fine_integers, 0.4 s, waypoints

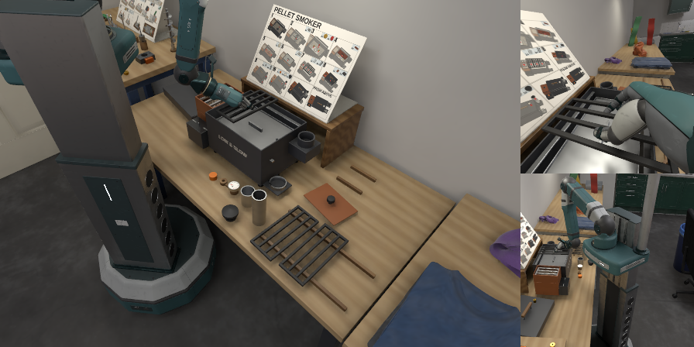R 125 -453 981, 55 -46 -70, -64 -77 0, 18, tips 14 24 124, 14 70 125, 7 44 63. Base. Camera -894 -601 1658, 71 7 -70, 10 -99 1
12484,-45338,98147,25176,-9180,10560,1750,1425,2432,12430,1437,6966,12508,671,4399,6289,0,0,0

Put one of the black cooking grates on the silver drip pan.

13367,-46512,94931,24686,-9303,11241,269,1853,5324,11428,1903,4167,11526,669,4401,6280,0,0,0
